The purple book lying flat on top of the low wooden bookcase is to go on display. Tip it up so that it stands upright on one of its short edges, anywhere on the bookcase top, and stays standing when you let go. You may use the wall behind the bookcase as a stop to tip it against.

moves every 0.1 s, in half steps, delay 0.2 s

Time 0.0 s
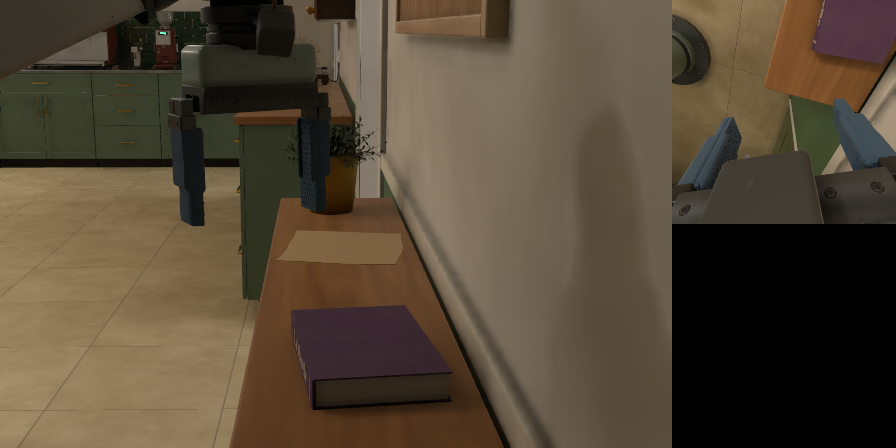C513 R481541422502600499588499547094e459494413

hold
R500500500501502499500
R500500503501504496500
R500502506504506493500
R500502508505510489500
R500504511508516486500
R500504514511520483500
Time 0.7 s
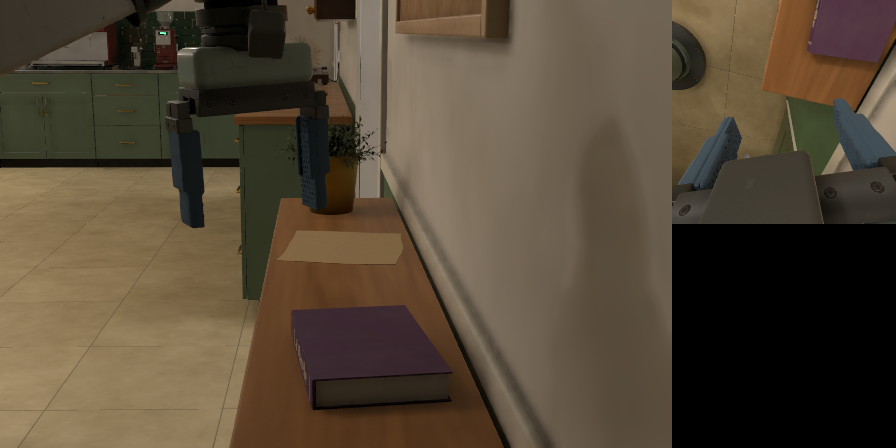C513 R481541423506600502590494543094e458494413

R500504517514522480500
R500502520515524479500
R499502521515524479500
R497504520515524481500
R499504518520524483500
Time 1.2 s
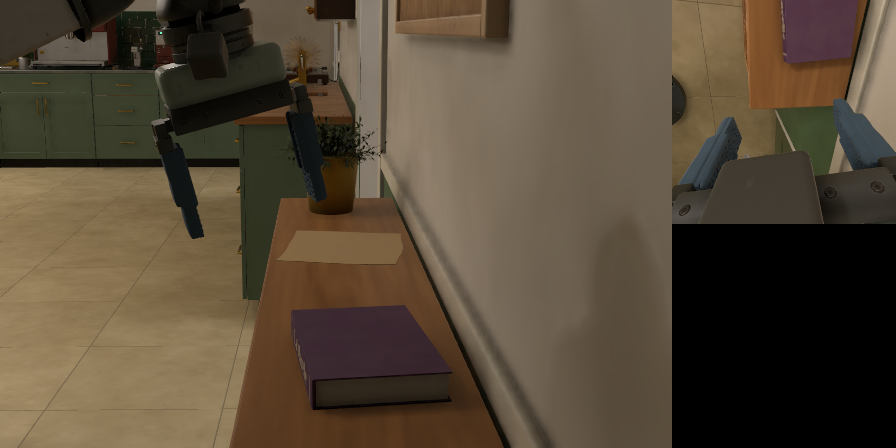C513 R481542427524596510594474523094e448497412

R500504520520526483500
R499502521520526486500
R498502523521524487500
R497504520522524486500
R496504518521524487500
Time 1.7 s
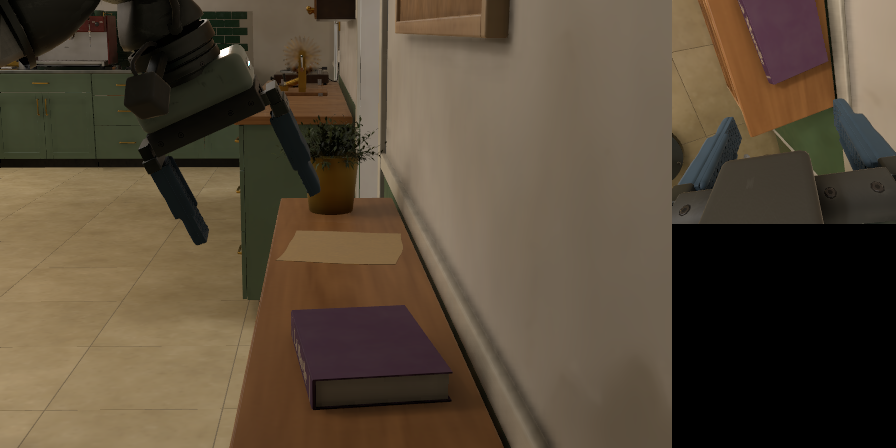C513 R481543433542589518591458495094e438502412

R497504520524524490500
R497506520524524493500
R496506521524524493500
R496506521524524493500
R495508520524524495500
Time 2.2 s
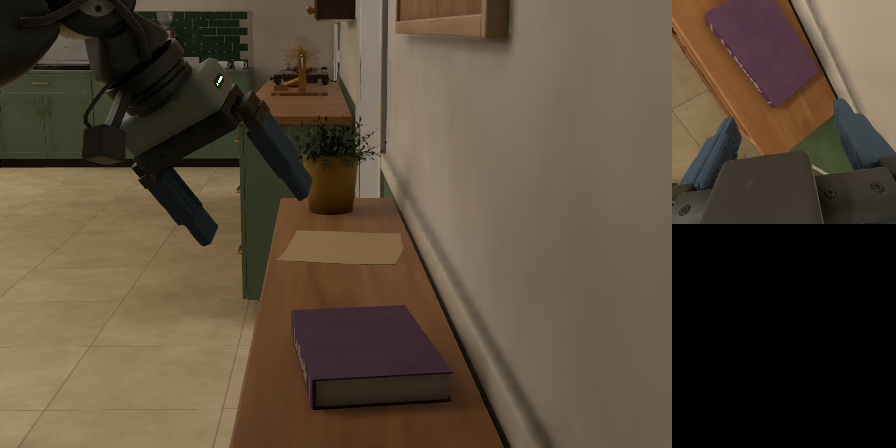C513 R480544438555580525582454465094e429508412

R495510520527524498500
R495512520525524500500
R495514520524524501500
R495516520525524502500
R495518517527524504500
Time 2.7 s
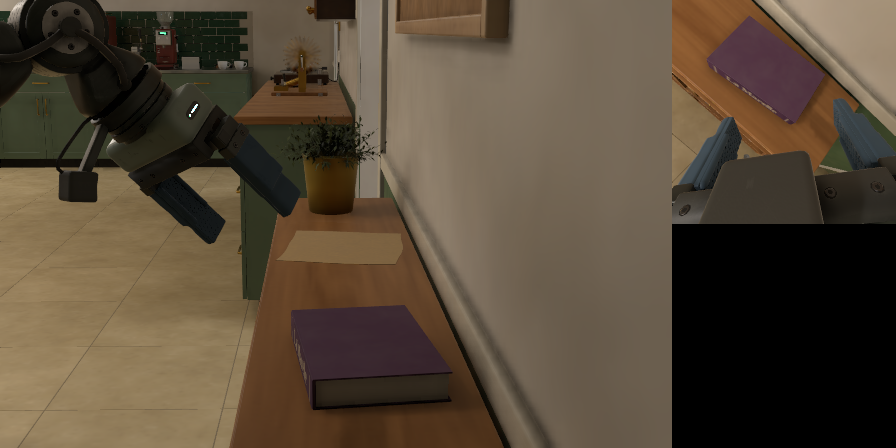C513 R479547444564572529569464437094e423514415

R495522517526522505500
R495528517526522505500
R495532517524522507500
R495534514523522508500
R497536511518518507500
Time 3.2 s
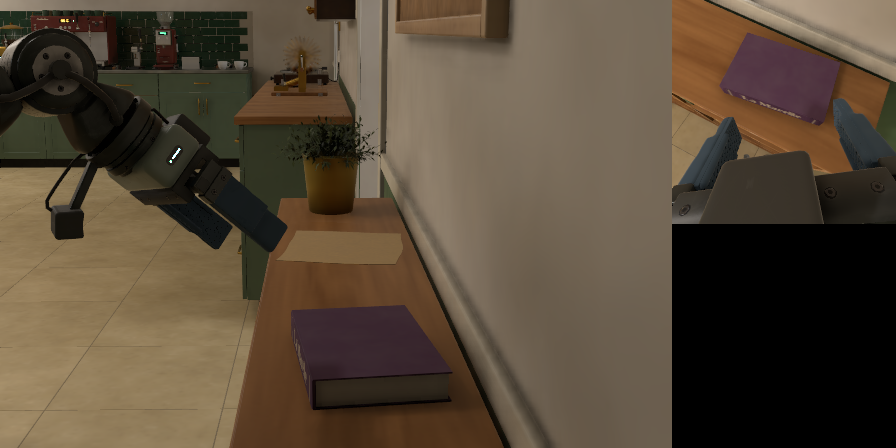C513 R478553448567567531554484417094e419522417

R497536509514514505500
R497530506510508504500
R497520506506504503500
R499512501
R500506500
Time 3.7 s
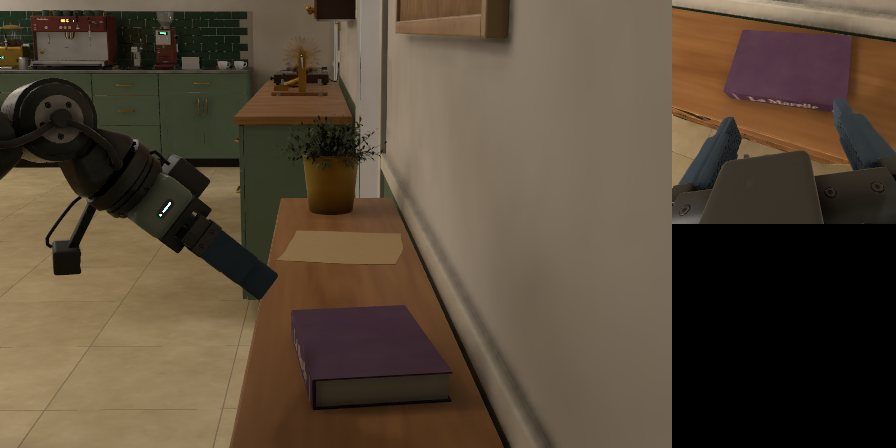C513 R477562451568566532543499410094e418530419

R500502500
hold
hold
R506500503
R517502505
R534508511501502501500
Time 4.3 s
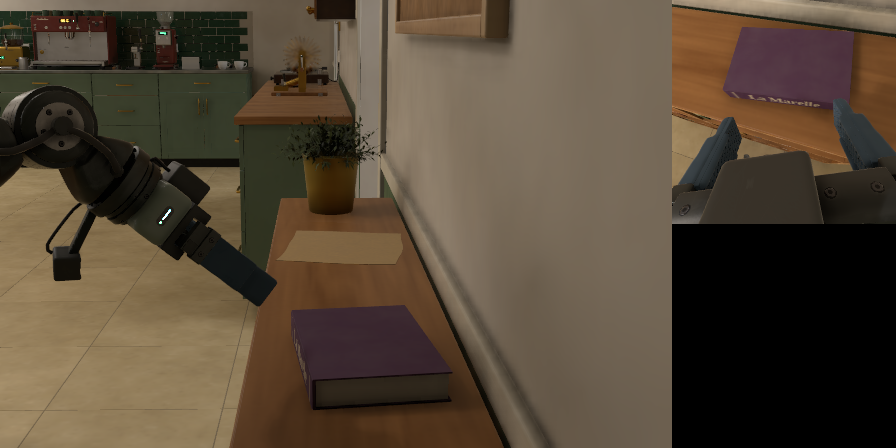C513 R477563451568566532543500410094e418531419

R551512516500502503500
R561512520499500504500
R567514523497500506500
R570518523496500507500
R565520522497500509500
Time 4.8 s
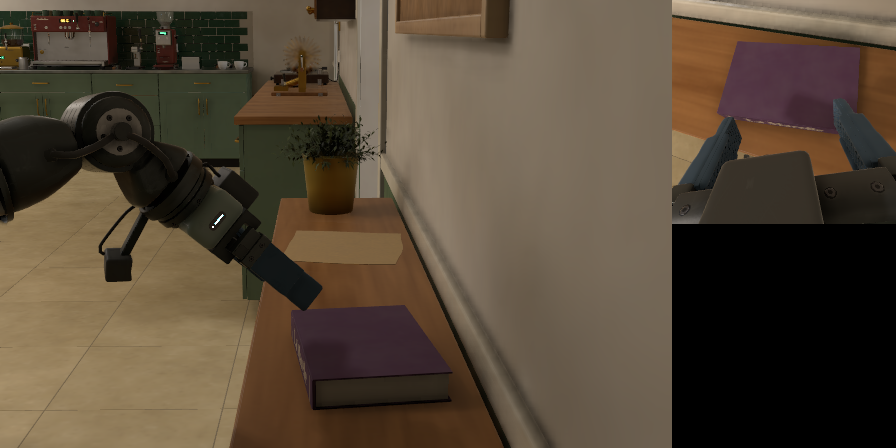C513 R489565455566568531542500409094e428532424

R561526520496500510500
R561536520495500511500
R547544515
R527546509499502504500
R509536503
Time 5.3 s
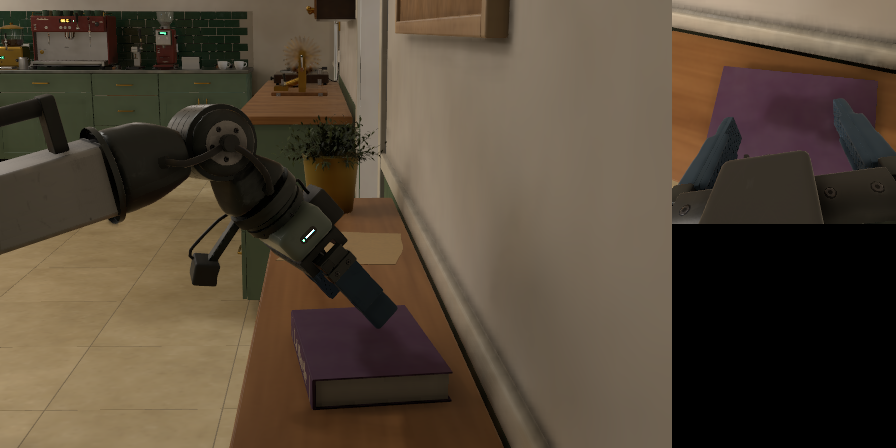C513 R506573461560575528542500409094e449534432

R504524501
R501512499
hold
hold
R500510500
R497510500500498503500
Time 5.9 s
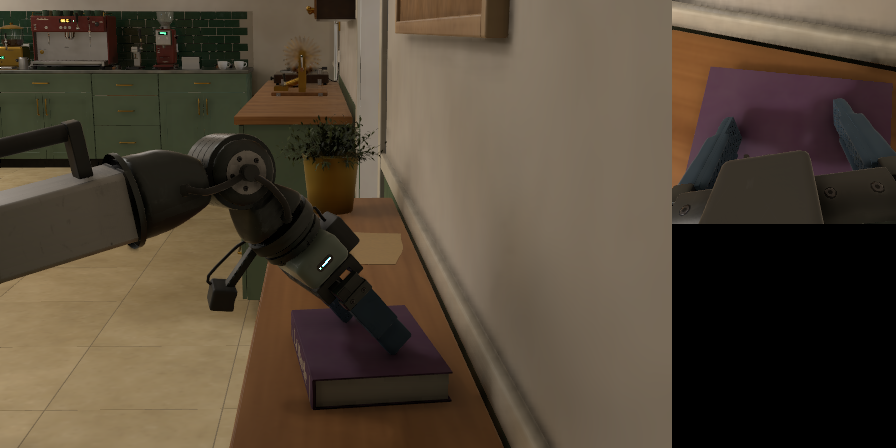C513 R508579462560575527541500409094e453540433

R489510500500494503500
R477510500500490503500
R467510502500488503500
R462510502500486503500
R456510502500484503500
R453510502500482503500
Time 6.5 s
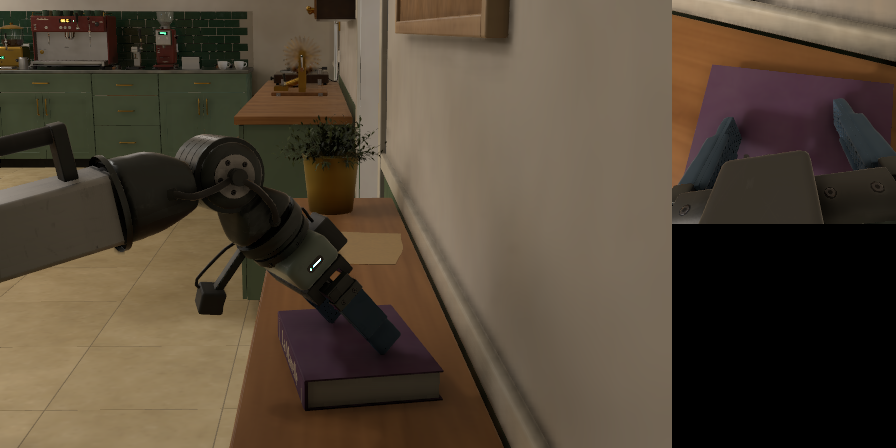C513 R504579462558575532547500412094e450540432

R453510502499482504500
R453510502499482504500
R453510502499482504500
R458510501500484503500
R463510501500486503500
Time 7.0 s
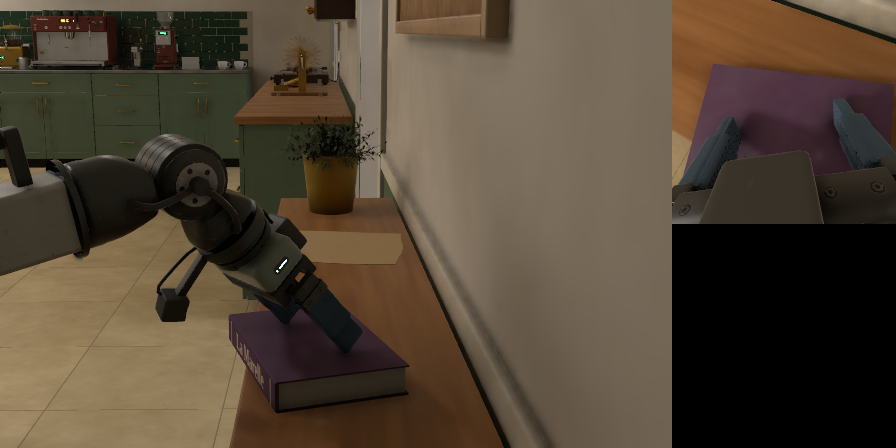C513 R493579463553575540560500420094e443540427

R473510502499490504500
R482510502499494504500
hold
R492510500
hold
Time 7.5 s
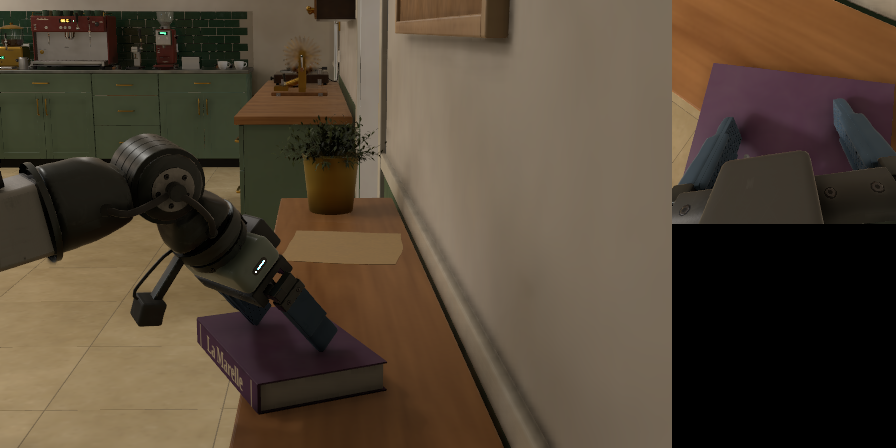C513 R487579463549575545567500426094e438541424

hold
R500492500497498500500
R497482500493498499500
R493472502486502492500
R486468506479502485500
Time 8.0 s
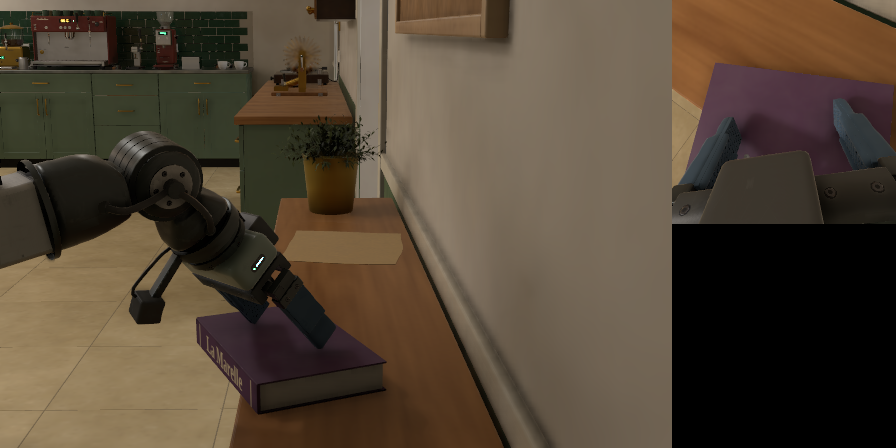C513 R487578463549575544568499426094e438540424

R478470509474502481500
R470476510473504479500
R463482515473504479500
R459486516473502479500
R456492519473502479500
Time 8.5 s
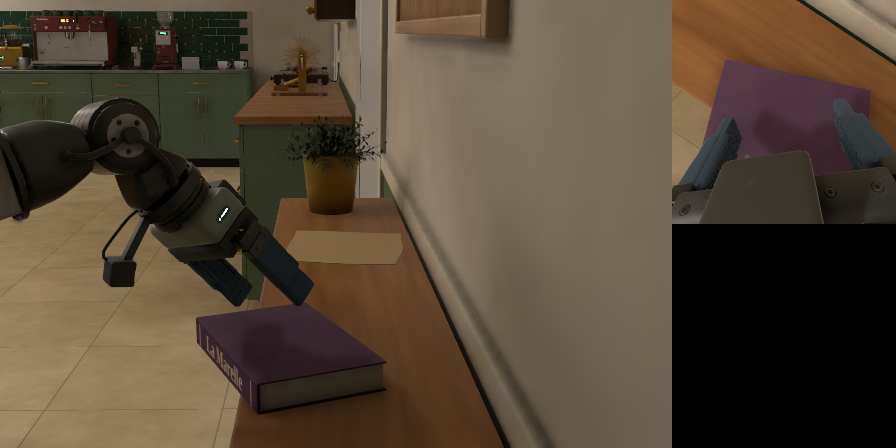C513 R481570465562574527564473428094e428534433

R452498521471502478497
R451504522471502478500
R452508521473504479495
R454512519473504479500
R455516520473502479500
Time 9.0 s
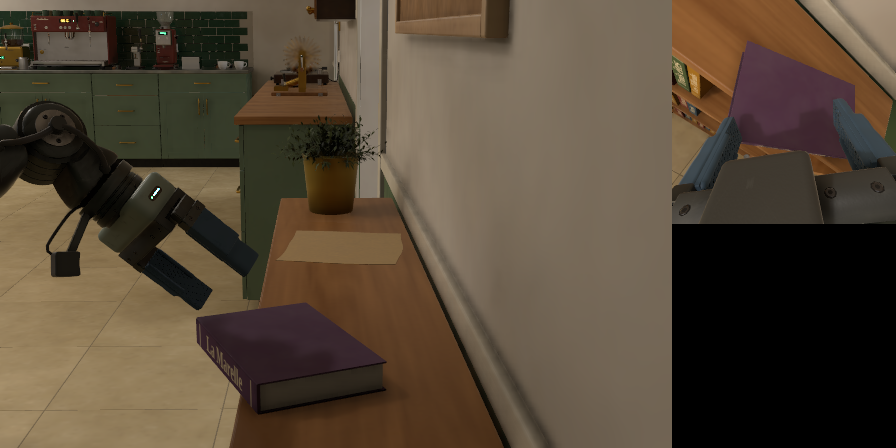C513 R469570470576564507554443438090e410537447

R456520519473502479500
R461522518471502481500
R466522515471504481500
R472524512473504479497
R478526509473502479500
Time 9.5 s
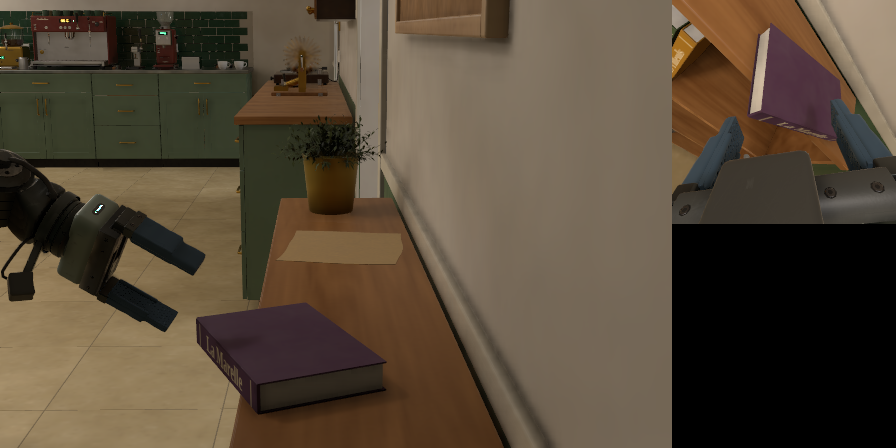C513 R457574475587547490539419455089e394549459

R482524510473502479496
R487524507473502479500
R493524504473502479500
R500522500473504479500
R504516499473504479497
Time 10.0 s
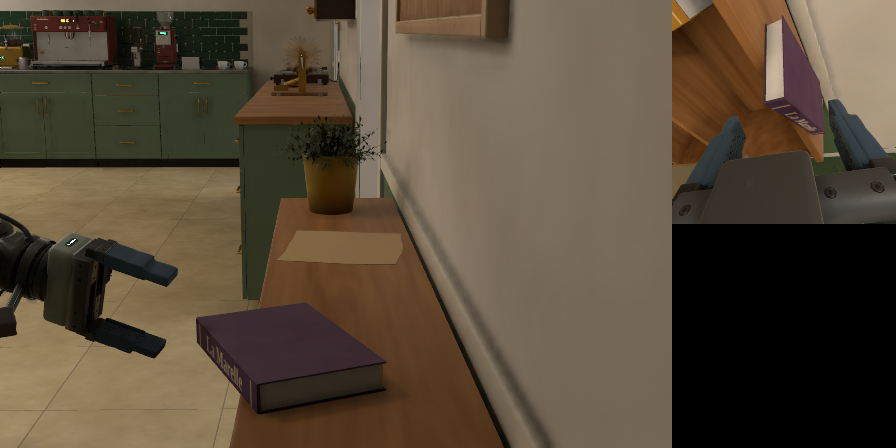C513 R452581477594525478520405477085e385565468

R508512497474502481500
R511508497479502485500
R514506497487502490500
R513504496494500494500
R508504497499500499500
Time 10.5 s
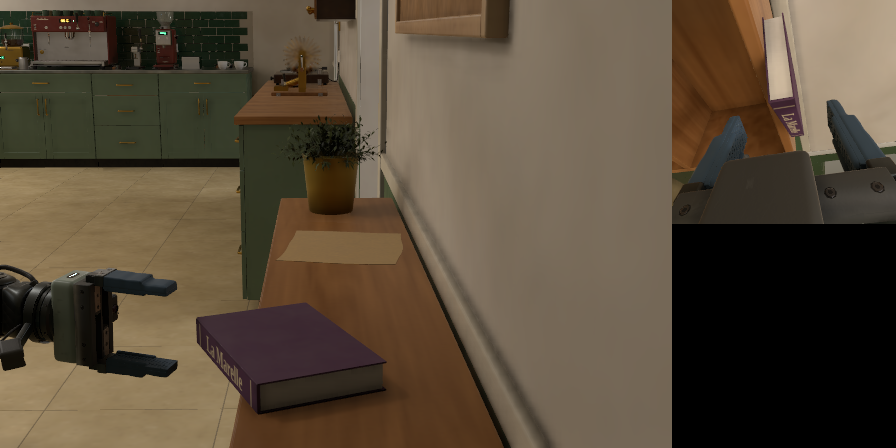C513 R454585477596503473503400499082e385580471

hold
R501500499
hold
R500500500
hold
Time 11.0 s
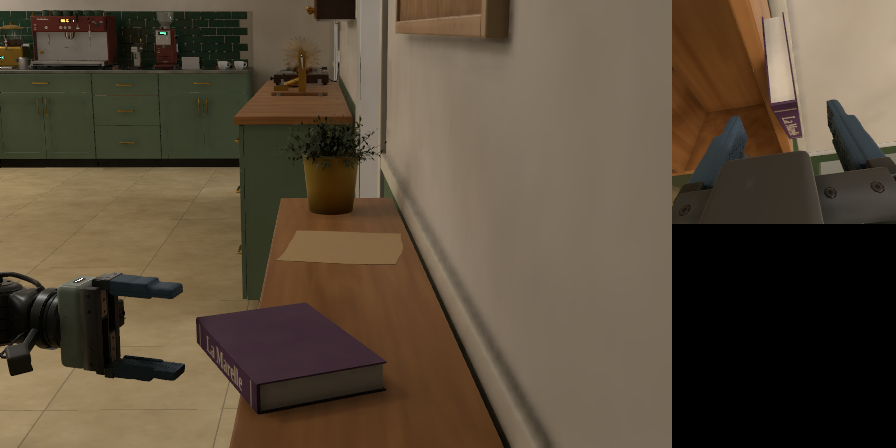C513 R455585476596501473501400500082e387582471

R503500500500500500493
R510500498
R521500495500500500488
R532498492
R541498489500500497495
R542500488
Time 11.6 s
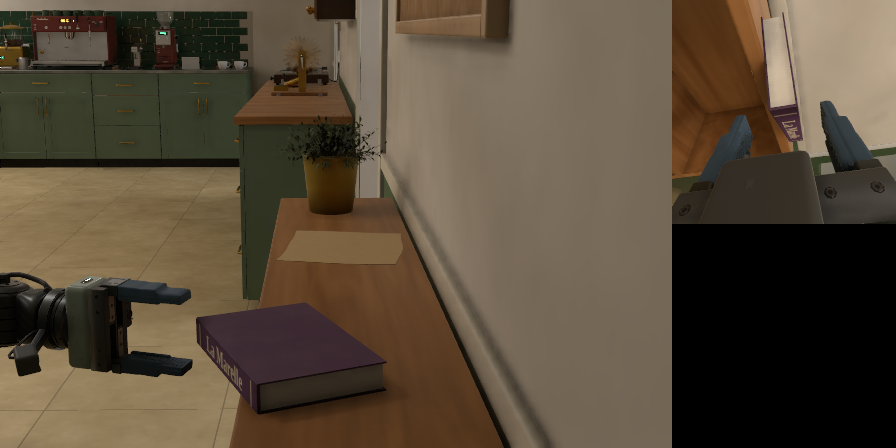C513 R459585475596501473501400500070e389582470

R542500488500502500495
R538500490
R531500491500500500495
R518500495
R510500498
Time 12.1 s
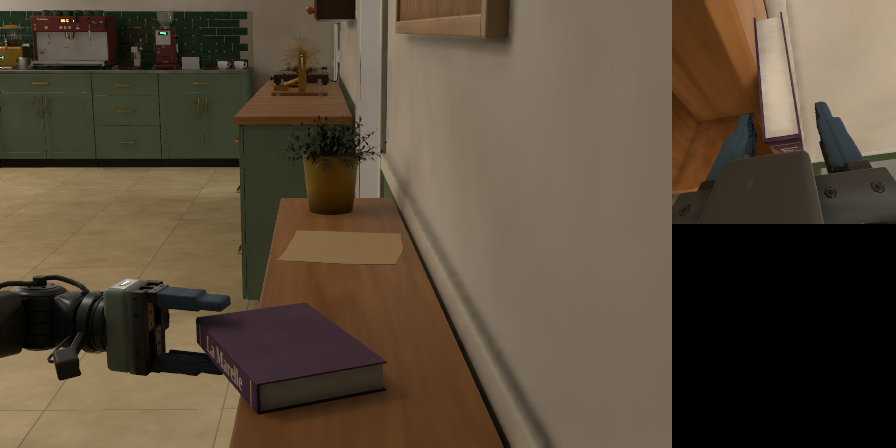C513 R470585472596500472500400500056e399582469

hold
hold
R500500500500500500460
R500500500500500500460
R500500500500500500460
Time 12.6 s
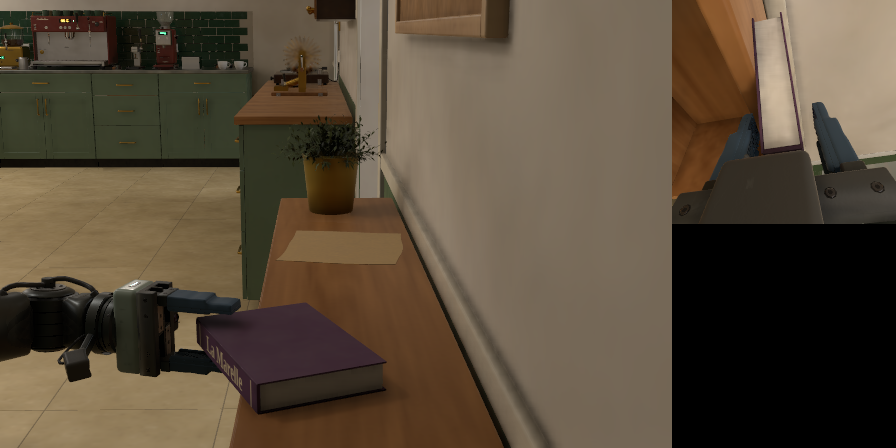C513 R472585472596500472500400500051e402582468

R499500499500500500463
hold
hold
hold
R500496500504500501500
R500490500506500503500
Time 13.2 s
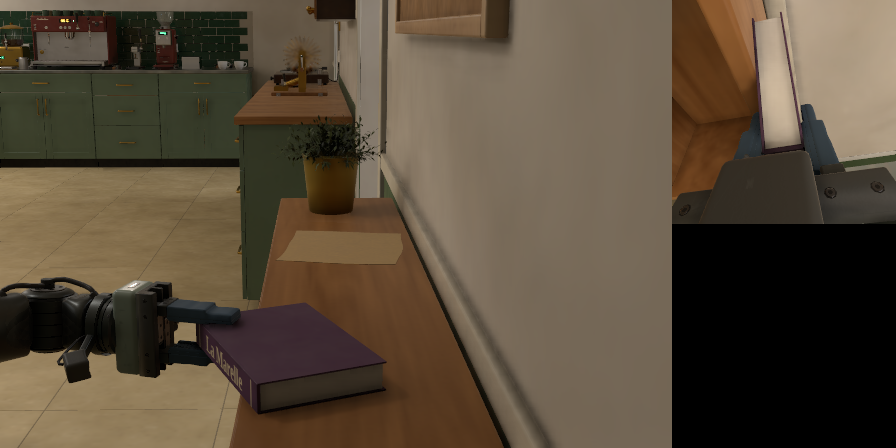C513 R472585472596500472500400500034e401583468

R501482499511500505500
R501474496517500508500
R501464493524500510500
R504458490527500512500
R505454489530500512500
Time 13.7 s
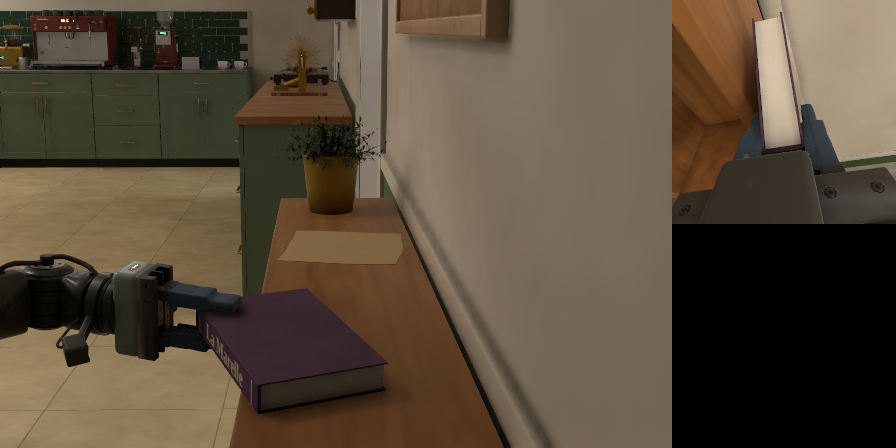C513 R472580471596507473505401490034e402576467

R507454484530502512500
R508454483530500512500
R508456480530500512500
R510458476530500509500
R511462474530502509500
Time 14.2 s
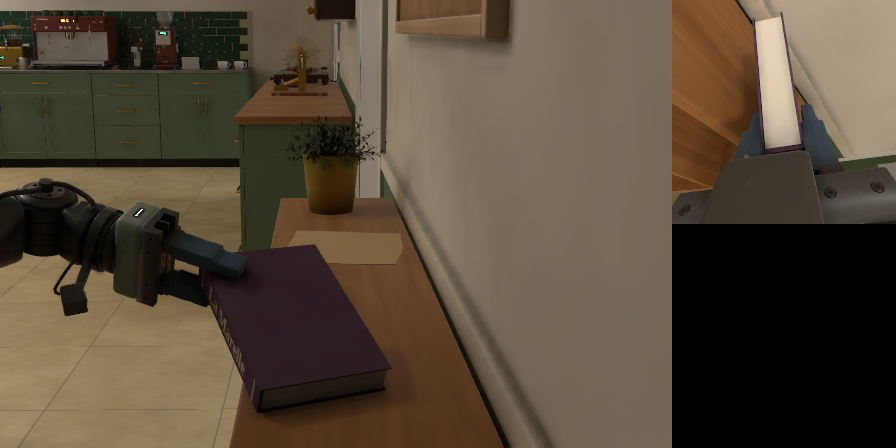C513 R474568467593528478518409462034e404556462

R514462472528502511500
R515462470528500511500
R515464467530500512500
R516466466531502511500
R518470464530502509500
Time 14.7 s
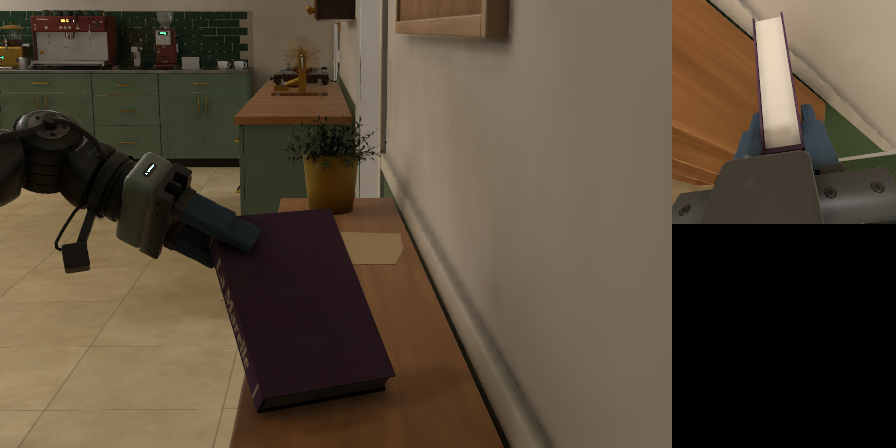C513 R477558460589545488529427438034e409539450

R519474463528500511500
R521476462528500511500
R521480459528502511500
R519482457528502511500
R518486459528502511500
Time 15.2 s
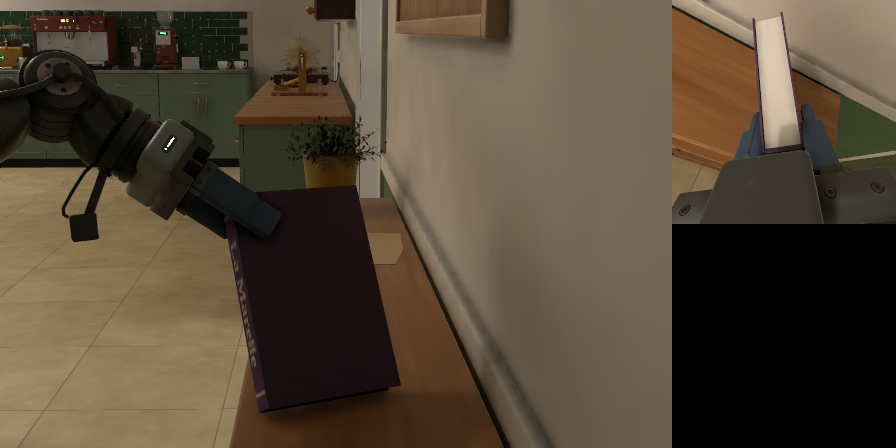C513 R482551450582557503536453420034e416527435

R521488456530500512500
R519494457528500511500
R518498459528502511500
R516500463526502511500
R515502470519502510500
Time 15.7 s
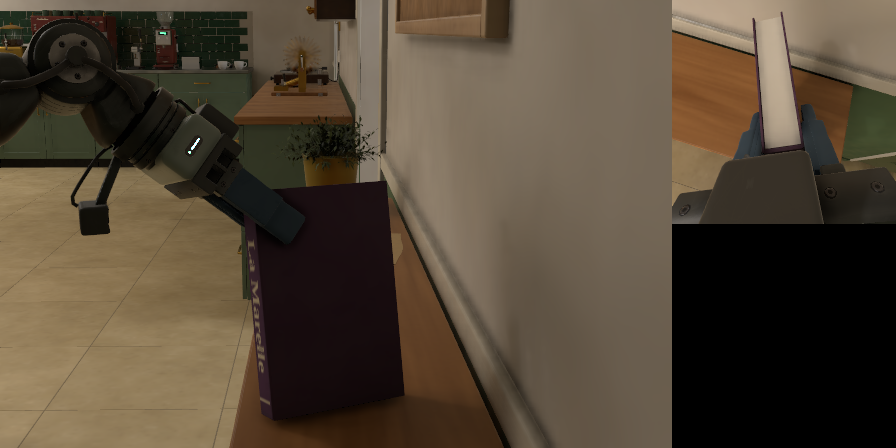C513 R487548439575563521541482410034e424521416

R511504477513502507500
R508504483510502504500
R504504490504502501500
hold
R501504499
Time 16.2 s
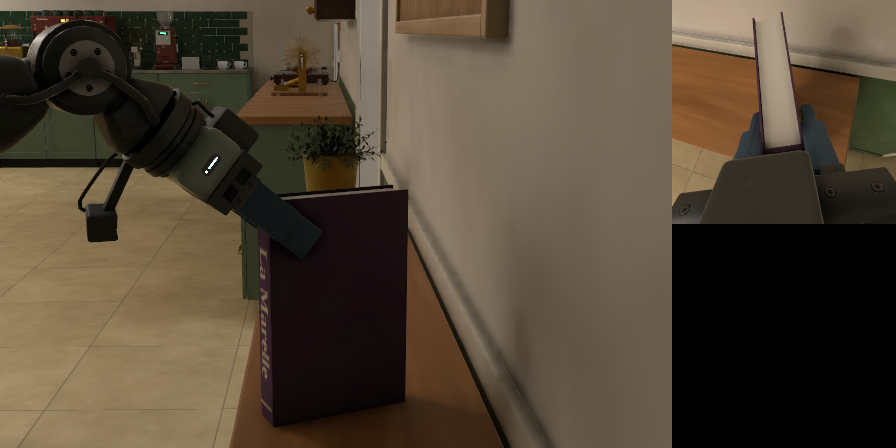C513 R490548432570564531541500409034e429520404

hold
hold
R500498500500500500500
hold
hold
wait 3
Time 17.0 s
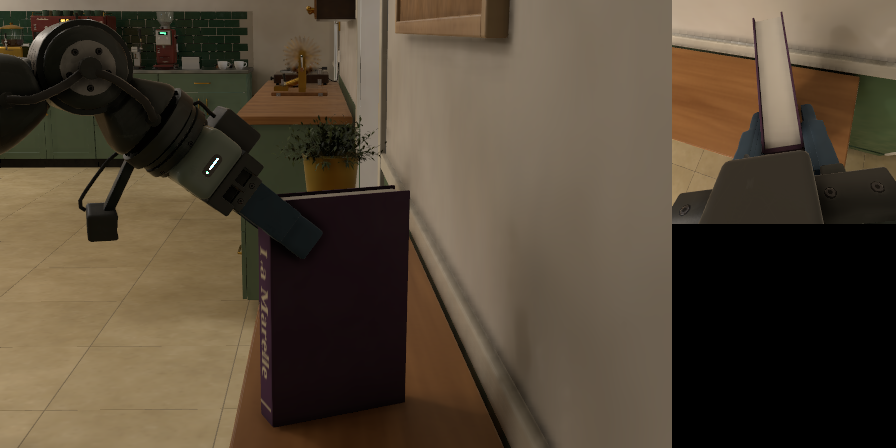C513 R490548432570564531540501409034e429520404

hold
hold
R500500500500500500540
R500500500500500500540
R500500500500500500540
R500500500500500500540
R500500500500500500540
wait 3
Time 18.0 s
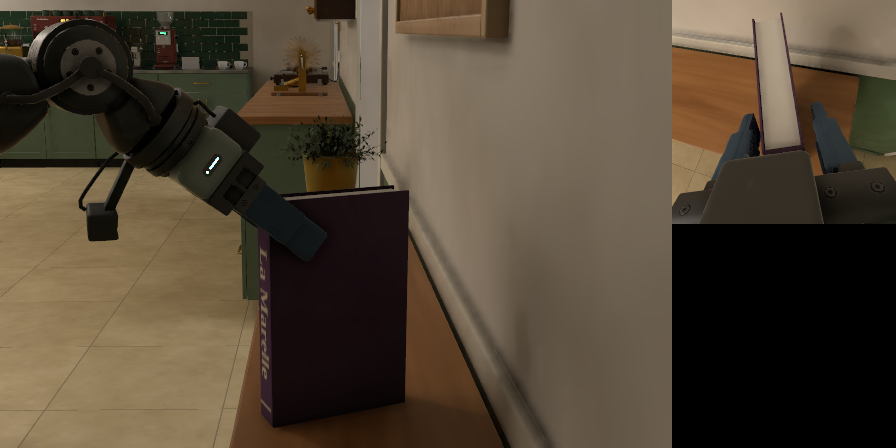C513 R490548432570564531540501409058e429520404

hold
hold
R499500499
R494498497
R489494495499500499500
R479484490
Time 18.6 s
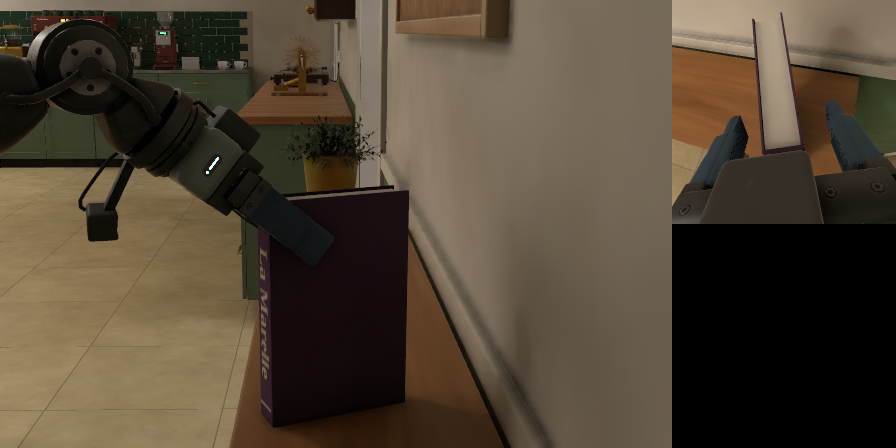C513 R490548432570564531540501409080e429520404

R469472486
R456460479
R450452477
R443448475
R443448475
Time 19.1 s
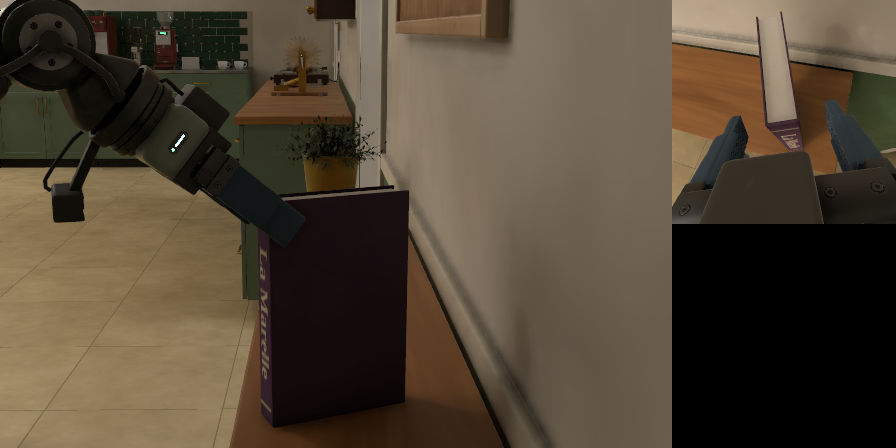C513 R483542429570564531540500409080e422515401

R442448474
R446448475
R452454478
R459462482
R469474486
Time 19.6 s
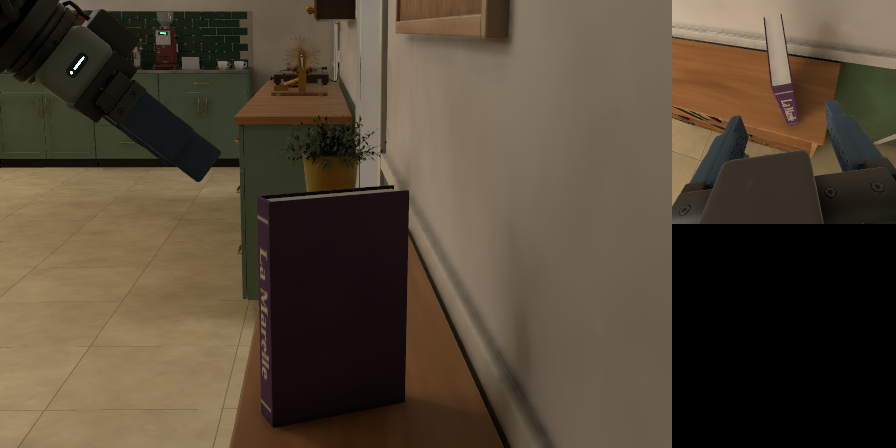C513 R468528422570564531540500409080e408504394

R482484493
hold
R499498499
hold
hold
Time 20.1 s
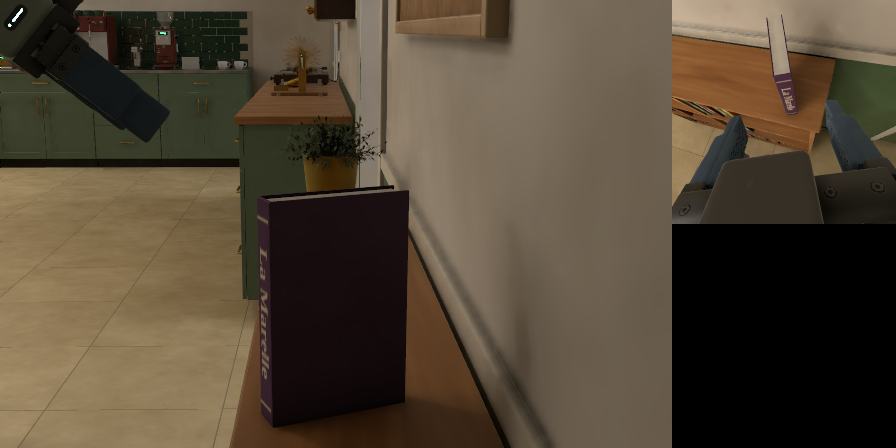C513 R461522419570564531540500409080e402499392

hold
hold
hold
hold
hold
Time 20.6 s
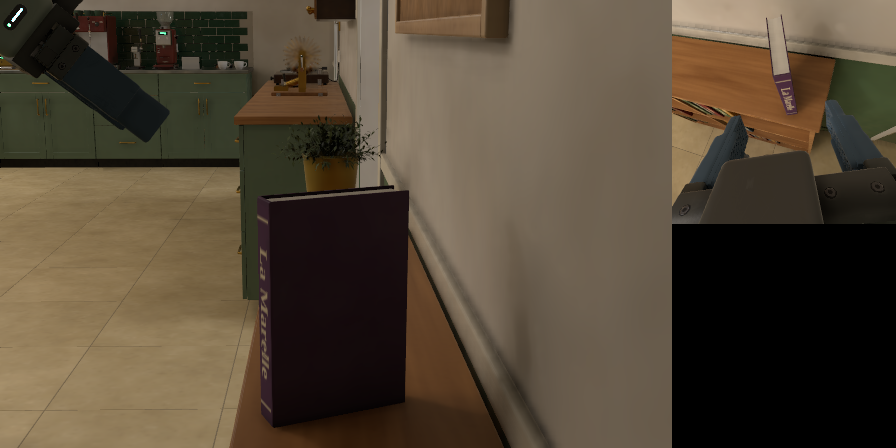C513 R461522419570564531540500409080e402499392

hold
hold
hold
hold
hold
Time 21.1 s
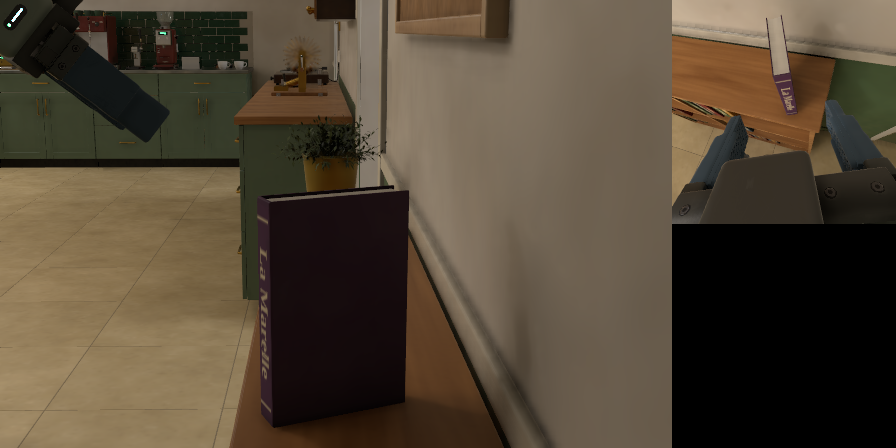C513 R461522419570564531540500409080e402499392

done
